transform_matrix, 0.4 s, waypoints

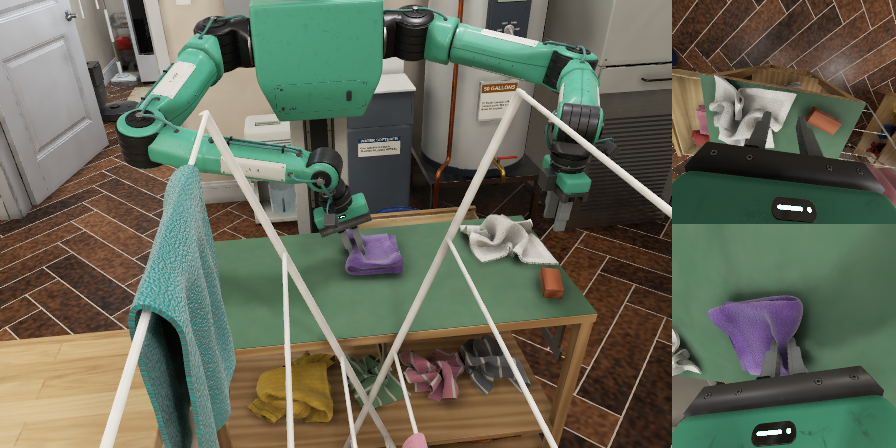R 537 37 864, 1 30 -95, -1 -95 -30, 11. L 605 437 946, -5 0 -100, 100 -2 -5, 38. Base. Camera 1498 -81 1531, -85 7 -53, 10 99 -4
right matrix: 1.000 -0.010 0.009 0.537 -0.012 -0.955 0.297 0.037 0.006 -0.297 -0.955 0.864; gripper: 0.011
left matrix: 0.018 0.998 -0.053 0.605 1.000 -0.018 0.000 0.437 -0.001 -0.053 -0.999 0.946; gripper: 0.038
base: 0.000 0.000 0.000

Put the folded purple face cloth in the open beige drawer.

right matrix: 1.000 -0.014 0.011 0.528 -0.017 -0.926 0.377 0.056 0.004 -0.377 -0.926 0.931; gripper: 0.006
left matrix: 0.018 0.998 -0.053 0.606 1.000 -0.018 0.000 0.437 -0.001 -0.053 -0.999 0.946
